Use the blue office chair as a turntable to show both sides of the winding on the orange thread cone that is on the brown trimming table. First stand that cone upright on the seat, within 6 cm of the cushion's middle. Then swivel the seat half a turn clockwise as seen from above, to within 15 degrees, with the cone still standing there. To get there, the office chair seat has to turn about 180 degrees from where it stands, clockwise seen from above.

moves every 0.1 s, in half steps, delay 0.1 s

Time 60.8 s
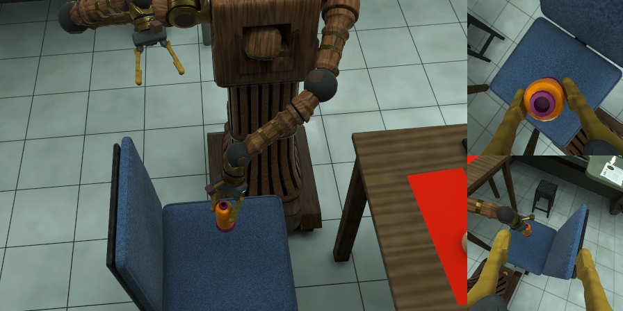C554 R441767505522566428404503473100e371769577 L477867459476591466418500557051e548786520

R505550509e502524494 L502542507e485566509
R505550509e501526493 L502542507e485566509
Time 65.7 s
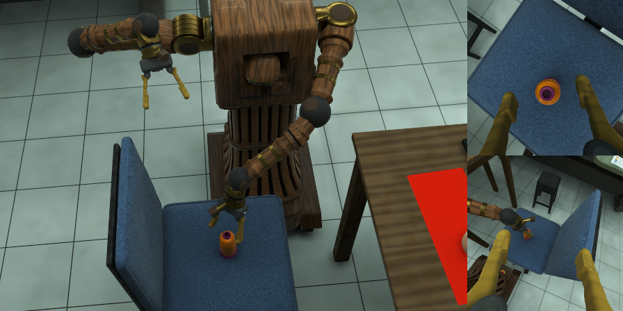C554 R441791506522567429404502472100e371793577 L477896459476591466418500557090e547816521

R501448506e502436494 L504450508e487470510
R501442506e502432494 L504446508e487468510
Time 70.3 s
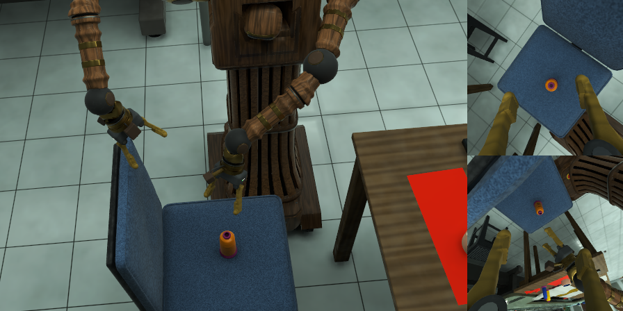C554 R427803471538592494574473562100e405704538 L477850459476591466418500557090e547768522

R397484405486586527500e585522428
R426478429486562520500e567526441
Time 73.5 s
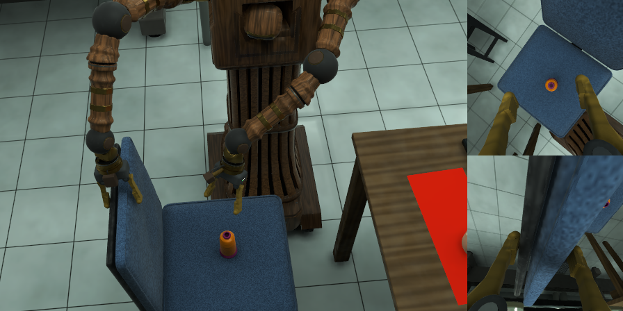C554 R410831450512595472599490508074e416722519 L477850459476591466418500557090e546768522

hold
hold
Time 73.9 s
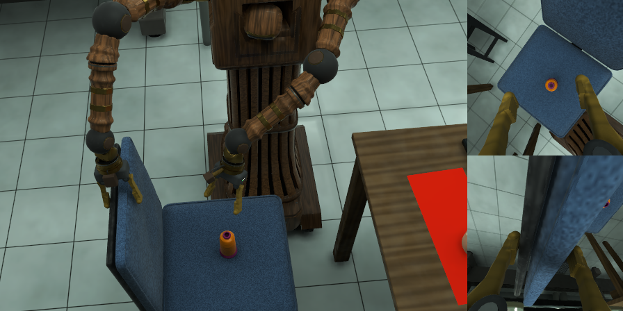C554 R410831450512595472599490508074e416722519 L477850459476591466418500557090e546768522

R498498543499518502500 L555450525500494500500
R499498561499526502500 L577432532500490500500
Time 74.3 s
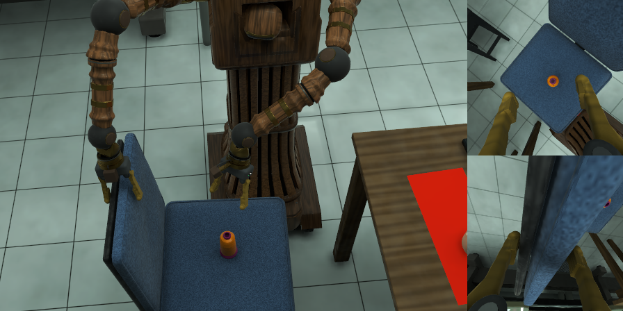C554 R409831455509595471600491501074e415718521 L483844461477591465417500555090e556762518

R515498611500548500500 L613404542501484498500
R521498616501550498500 L618406543503484500500
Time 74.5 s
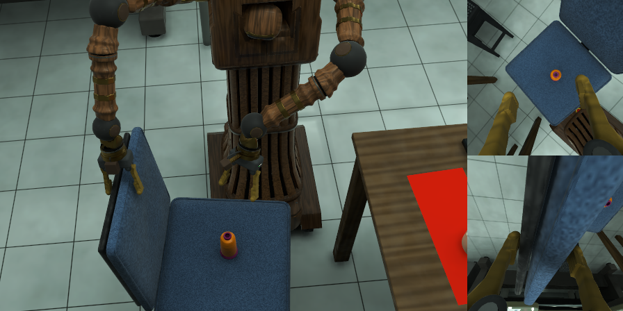C554 R409831461506595469599491490074e415714523 L491838463478591464414500552090e565755516

R531498616501550498500 L622410544503484500500
R538498614500550497500 L625416543503482500500
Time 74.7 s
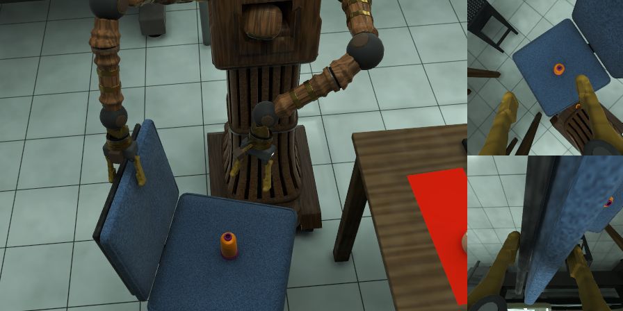C554 R411831470501595469597492477074e416710525 L500830466480591463412500548090e575748516

R546498613500552497500 L628422546504482498500
R553500609500552497500 L632428547503482497500
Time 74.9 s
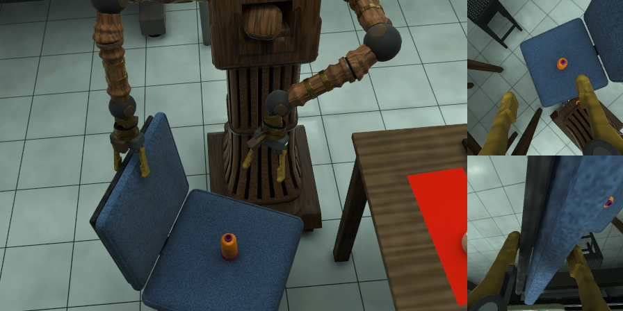C554 R413831479496595469593492463074e417707527 L510823469481591463410499544090e585742517

R561500605501552496500e522498489 L637436548503482497500
R568500600501550496500e523504485 L640442548503482497500
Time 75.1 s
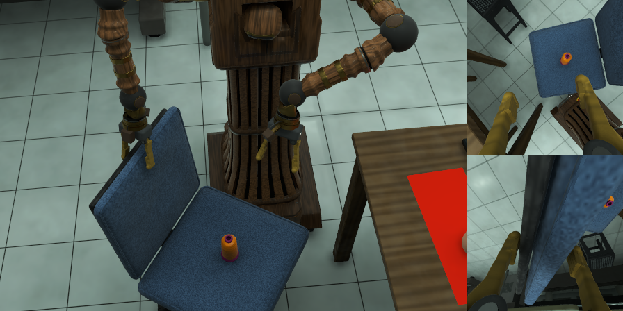C554 R417831487491595470586492450073e418705527 L519818472483591462408499540090e594737520

R575500595501550493500e527508480 L641450546504484498500
R581500590501552493500e534512474 L644458546504484498500
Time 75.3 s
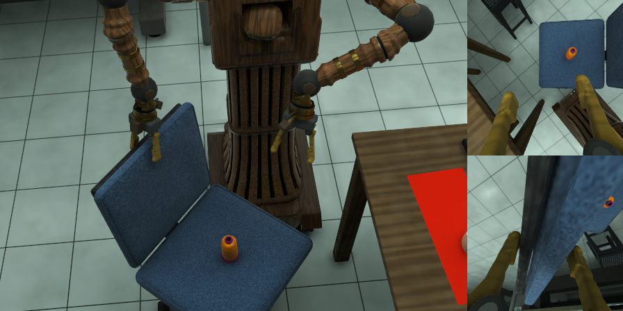C554 R422831495487595472579493439073e419704528 L530813475485591461407500536090e604733525

R587500587502552491500e540516471 L645466547504484498500
R592500581503552490500e544518469 L648472547503482500500
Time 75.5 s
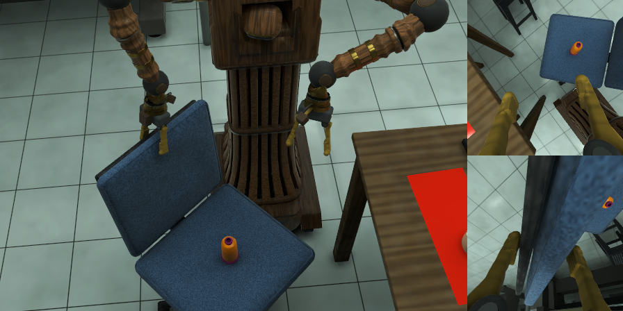C554 R428831501484596475569493428073e421704527 L541809478487591462405500532090e613730530

R595500573504550485500e544520469 L648478547501482498500
R599500566507548482500e541520472 L650480548501482498500
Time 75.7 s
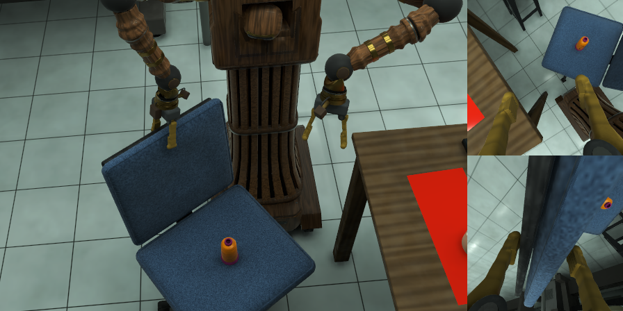C554 R435831507482596478558492419073e423705525 L552807482488592462404499528090e622729538

R599500559508548478500e529518477 L650484548503482497500
R599500550509544471500e514520483 L647486548504484498500
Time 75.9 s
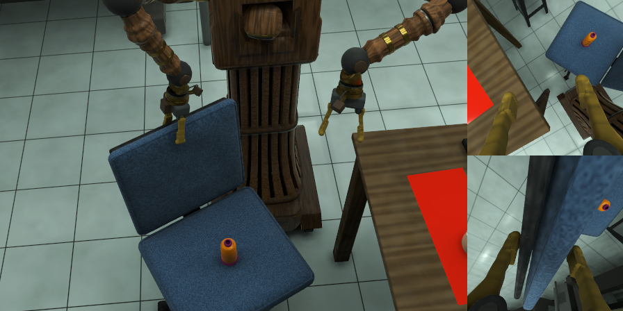C554 R443831512483597482547492412074e426707523 L564805485490591461403499523090e631730546

R595500542510542466500e497522487 L639488545504484498500
R592500537509540461500e479526491 L626488542504486498500
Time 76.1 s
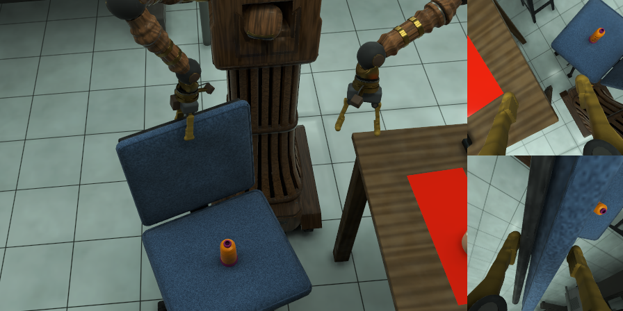C554 R450832516486598486536492407074e427708521 L575804488492592461402500518090e638732556

R590498530506540458500e463534495 L599490535501490498500
R586496524504538457500e451544496 L572492526501494498500
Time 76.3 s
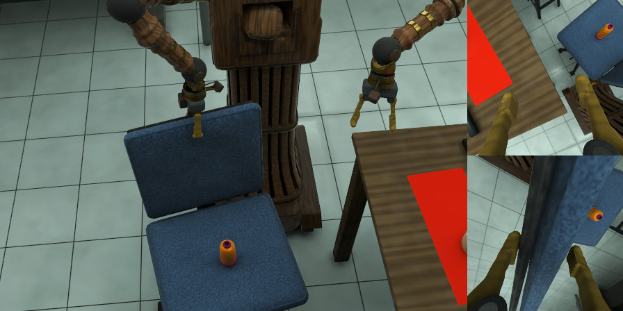C554 R458832518494599490526492404074e426710521 L586803491494592461401499515090e643734566

R591496518501540454500e441558496 L543496517
R594496512496540455500
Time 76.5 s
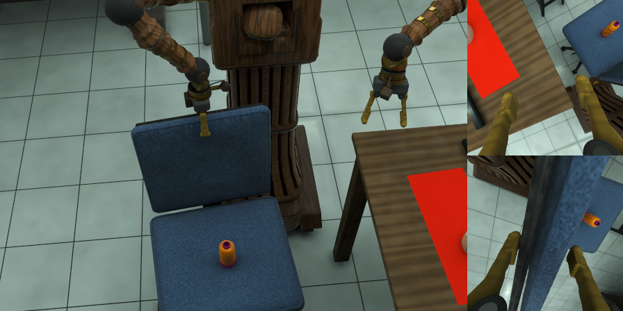C554 R465832519502600494516494401073e425712520 L592802493495592461401499513090e646737572

R599496506493544458500 L508498509
R604498500492548465500
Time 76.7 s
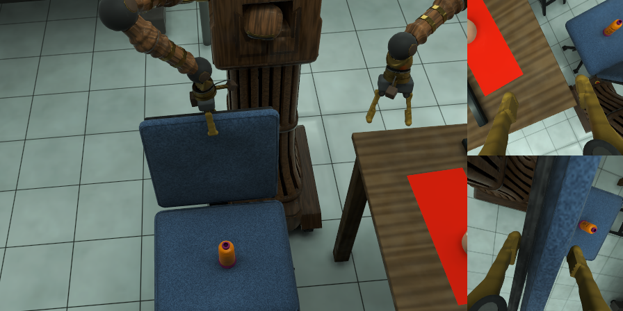C554 R472832520513599494506493400074e420716520 L595802494495592462401500512090e647737574

R610498492490552471500
R612498484491554477500
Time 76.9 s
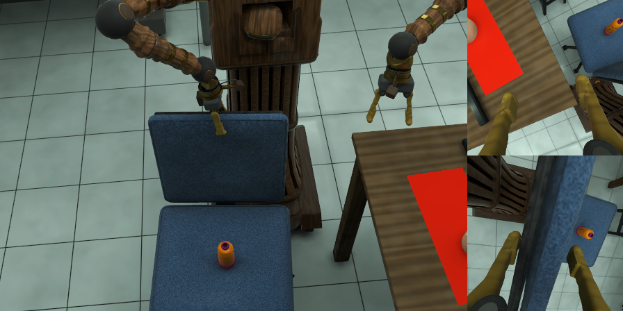C554 R479831520520598492495493400073e418722518 L595802494495592462401500512090e647737574

R613500474491556482500
R613500466493556486500
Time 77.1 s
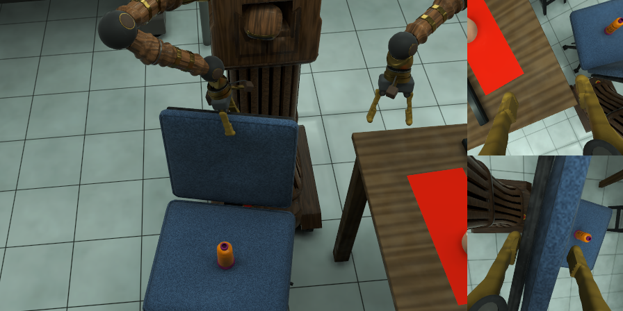C554 R488831518524596487481492402074e420728516 L595802494495592462401500512090e647737574

R610502458493556489500
R606502450494556492500
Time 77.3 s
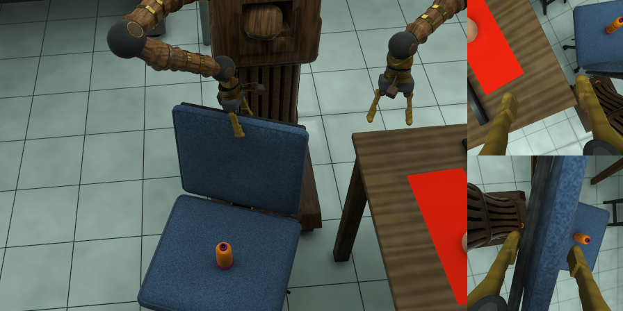C554 R497831516525595483467491406074e425732512 L595802494495592462401500512090e647737574

R601502443495556493500
R596502437495556496500
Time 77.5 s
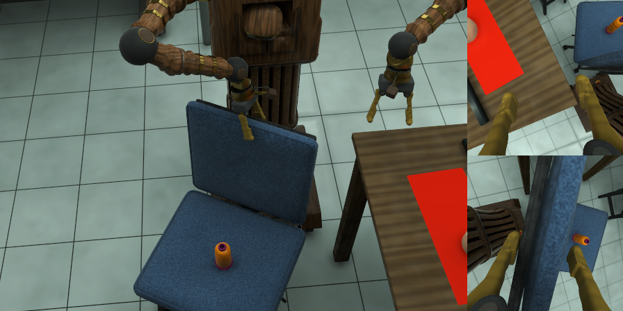C554 R505831512524595478454491412074e433735510 L595802494495592462401500512090e647737574

R591502430497556497500
R586502423497556497500
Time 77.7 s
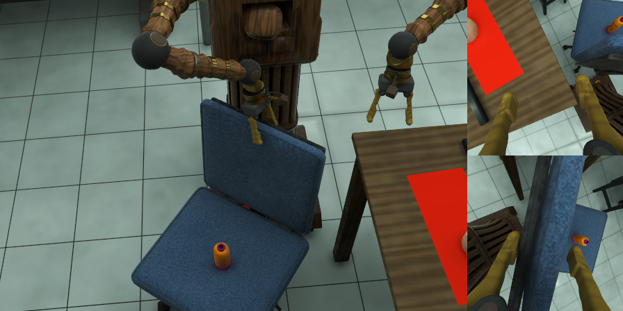C554 R512831507521594474441491420074e440737508 L595802494495592462401500512090e647737574

R579502417497554497500
R572502412497554497500
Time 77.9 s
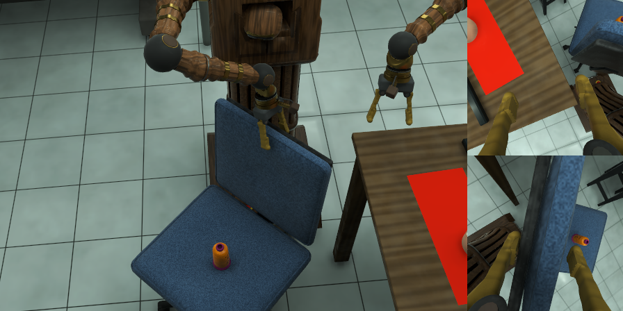C554 R519831500517594471430491429074e447738507 L595802494495592462401500512090e647737574

R565502408497554497500
R558502405498554499500
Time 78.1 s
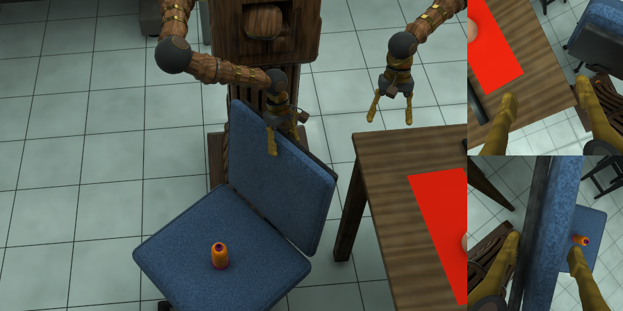C554 R525831493513594469421491440074e454740507 L595802494495592462401500512090e647737574

R551502400498554499500
R543502398497554500500
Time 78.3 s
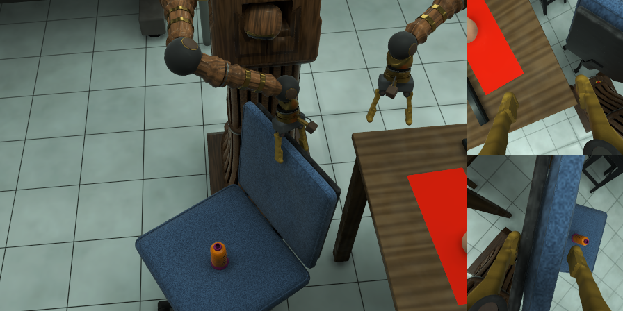C554 R530831486508594468413491452074e459742507 L595802494495592462401500512090e647737574

R534502399497552500500
R526502405497548500500
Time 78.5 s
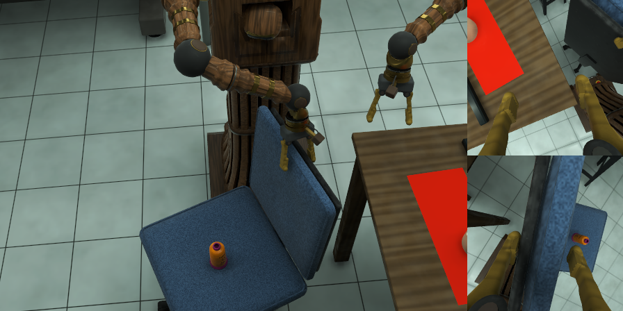C554 R533831478503594467407491465074e465744508 L595802494495592462401500512090e647737574

R518502419497540500500
R511502434498534499500
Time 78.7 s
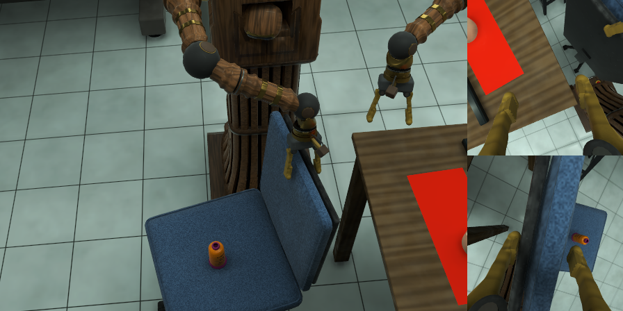C554 R536831469498594467403490478074e470747509 L595802494495592462401500512090e647737574

R505502453500526500500
R503500468498518499500
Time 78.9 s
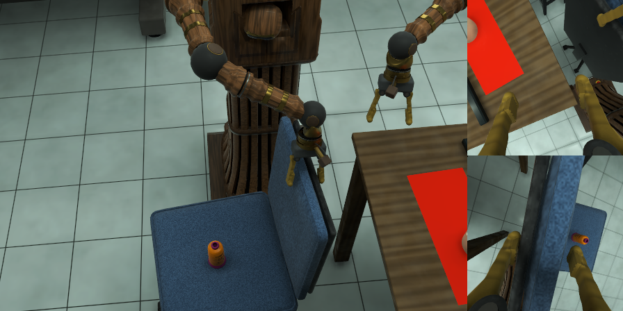C554 R537831463495594467401490487074e474749510 L595802494495592462401500512090e647737574

hold
hold
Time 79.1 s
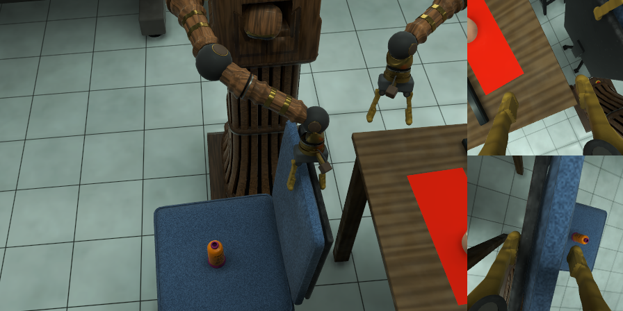C554 R537831459493595468401490493074e477751511 L595802494495592462401500512090e647737574

hold
hold
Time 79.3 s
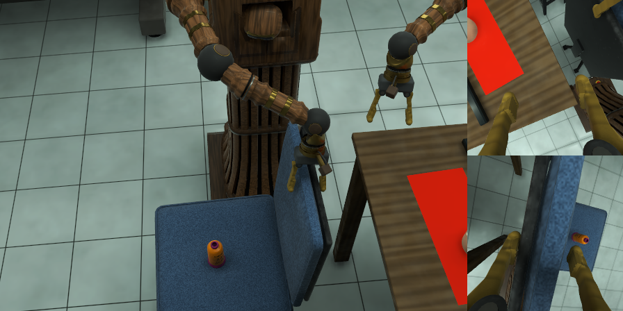C554 R537831459493595468401490495074e477751511 L595802494495592462401500512090e647737574

hold
hold
hold
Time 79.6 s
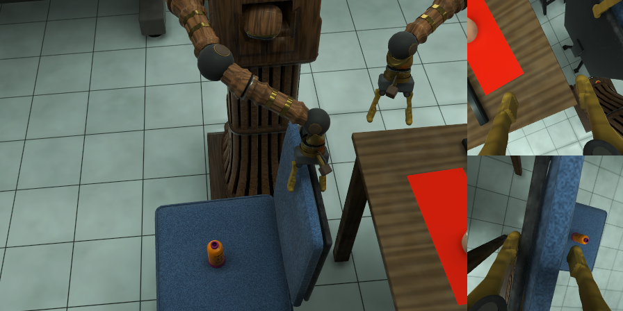C554 R537831459493595468401490495074e477751511 L595802494495592462401500512090e647737574

L501500506
hold
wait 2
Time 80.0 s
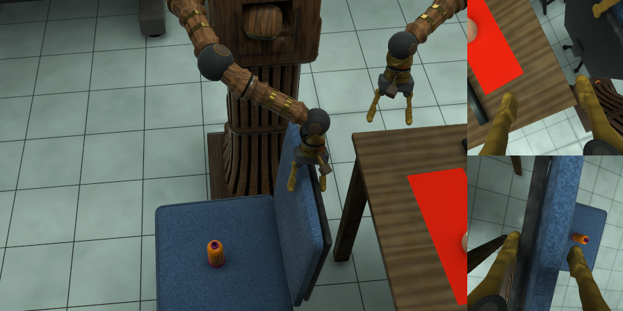C554 R537831459493595468401490495074e477751511 L595802494495592462401500512090e647737574

R500500503498502499526
hold
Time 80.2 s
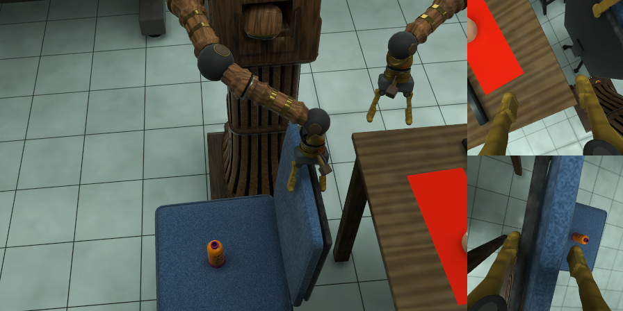C554 R537831459493595468401490495074e477751511 L595802494495592462401500512090e647737574

hold
hold
